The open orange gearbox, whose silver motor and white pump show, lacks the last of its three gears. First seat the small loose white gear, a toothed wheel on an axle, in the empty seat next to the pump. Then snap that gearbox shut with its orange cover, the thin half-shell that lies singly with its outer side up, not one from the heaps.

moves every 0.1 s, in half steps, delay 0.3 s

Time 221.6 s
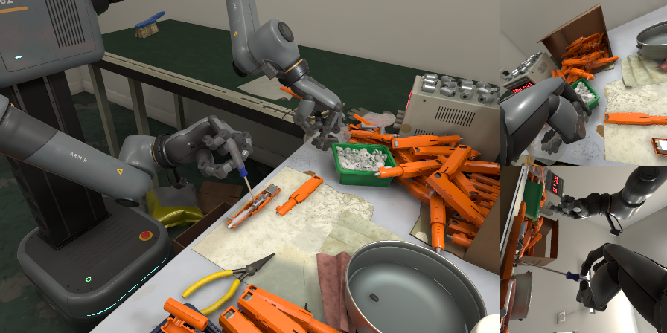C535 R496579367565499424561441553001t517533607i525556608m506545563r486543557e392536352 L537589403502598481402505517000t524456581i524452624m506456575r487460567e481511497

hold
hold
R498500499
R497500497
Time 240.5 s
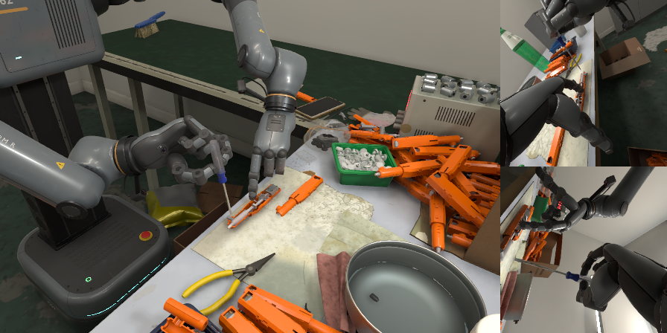C535 R490573356580504440555454569002t517533607i525556608m506545563r486543557e379520344 L508604390499600496519504598073t533514621i530390621m506460565r487462559e483524491

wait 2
Rt500506498 L500498500
hold
L501498498
L501498498
hold
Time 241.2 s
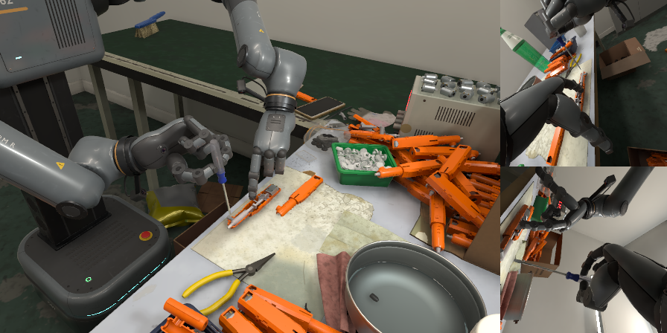C535 R490573356580504440555454569001t516533607i525556608m506545563r486543557e379520344 L508604390499600496519504598073t533514621i530390621m506460565r487462559e483524492

L500498500
L503498499
hold
L503500499
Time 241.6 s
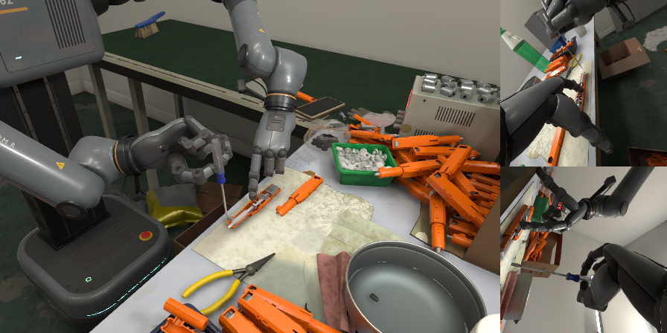C535 R490573356580504440555454569001t516533607i525556608m506545563r486543557e379520344 L508603390499600496519504598073t533514621i530390621m506460565r487462559e483524492

L504500499
L504500499
L503500499
hold
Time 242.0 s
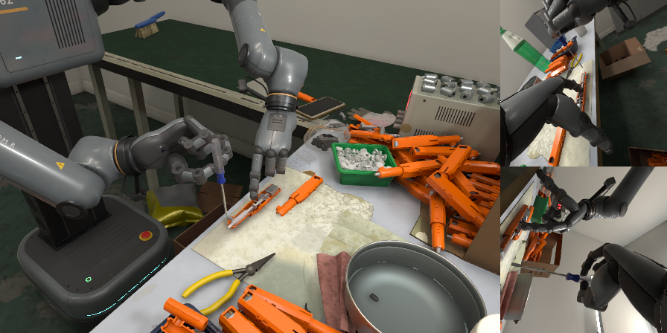C535 R490573356580504440555454569001t516533607i525556608m506545563r486543557e379520344 L509603390499600496519504598073t533514621i530390621m506460565r487462559e482525491

hold
L500500500
hold
L500502500
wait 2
L500500500
